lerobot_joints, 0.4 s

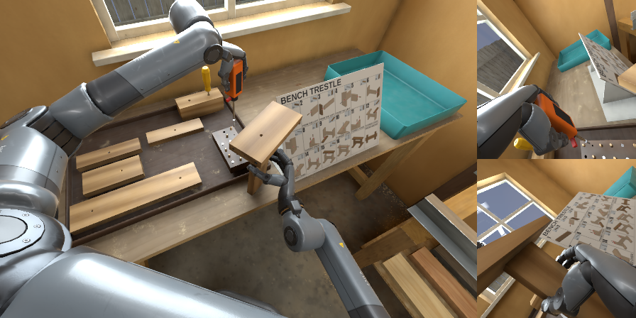R joints -6 19 -34 101 -144 -6 -113, 489 66 1005, 38 93 2, 93 -38 1, 63, tips 17 8 124, 27 87 125, 6 87 125, -16 88 121. L joints 46 56 -35 103 58 -68 24, 661 198 1116, 4 -2 -100, -92 38 -4, 35, tips 16 -18 123, 26 -70 125, 6 -71 125, -14 -63 121. Torso joints 753. Base. Camera 121 22 1499, 57 17 -80, 29 -96 0
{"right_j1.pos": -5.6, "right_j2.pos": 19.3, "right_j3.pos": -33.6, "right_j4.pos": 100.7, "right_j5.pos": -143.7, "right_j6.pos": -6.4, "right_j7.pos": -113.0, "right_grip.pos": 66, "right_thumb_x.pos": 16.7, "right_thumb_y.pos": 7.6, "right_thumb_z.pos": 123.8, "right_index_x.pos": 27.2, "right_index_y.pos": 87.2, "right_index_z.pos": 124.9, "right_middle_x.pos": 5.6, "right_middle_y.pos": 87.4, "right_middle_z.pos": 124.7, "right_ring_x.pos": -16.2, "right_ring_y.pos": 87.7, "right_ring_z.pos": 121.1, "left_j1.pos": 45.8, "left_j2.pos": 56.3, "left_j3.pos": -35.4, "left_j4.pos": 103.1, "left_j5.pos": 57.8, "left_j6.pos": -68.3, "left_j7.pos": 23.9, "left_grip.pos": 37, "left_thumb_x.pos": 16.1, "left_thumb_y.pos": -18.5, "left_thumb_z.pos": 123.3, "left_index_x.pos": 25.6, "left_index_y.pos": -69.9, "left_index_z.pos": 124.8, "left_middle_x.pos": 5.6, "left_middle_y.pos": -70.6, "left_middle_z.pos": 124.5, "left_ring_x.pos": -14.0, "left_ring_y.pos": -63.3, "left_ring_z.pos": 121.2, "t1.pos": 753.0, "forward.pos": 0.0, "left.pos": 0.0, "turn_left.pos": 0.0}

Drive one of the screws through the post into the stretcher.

{"right_j1.pos": -5.8, "right_j2.pos": 19.3, "right_j3.pos": -33.5, "right_j4.pos": 100.3, "right_j5.pos": -143.7, "right_j6.pos": -6.0, "right_j7.pos": -112.9, "right_grip.pos": 50, "right_thumb_x.pos": 19.9, "right_thumb_y.pos": 55.6, "right_thumb_z.pos": 110.8, "right_index_x.pos": 28.2, "right_index_y.pos": 60.2, "right_index_z.pos": 121.9, "right_middle_x.pos": 4.6, "right_middle_y.pos": 70.4, "right_middle_z.pos": 121.7, "right_ring_x.pos": -21.2, "right_ring_y.pos": 81.7, "right_ring_z.pos": 121.1, "left_j1.pos": 53.3, "left_j2.pos": 58.9, "left_j3.pos": -30.0, "left_j4.pos": 110.0, "left_j5.pos": 66.1, "left_j6.pos": -79.9, "left_j7.pos": 26.5, "left_grip.pos": 22, "left_thumb_x.pos": 21.7, "left_thumb_y.pos": -59.5, "left_thumb_z.pos": 109.2, "left_index_x.pos": 22.8, "left_index_y.pos": -40.3, "left_index_z.pos": 113.4, "left_middle_x.pos": 5.6, "left_middle_y.pos": -50.9, "left_middle_z.pos": 115.8, "left_ring_x.pos": -13.6, "left_ring_y.pos": -63.3, "left_ring_z.pos": 121.2, "t1.pos": 752.8, "forward.pos": 0.0, "left.pos": 0.0, "turn_left.pos": 0.0}
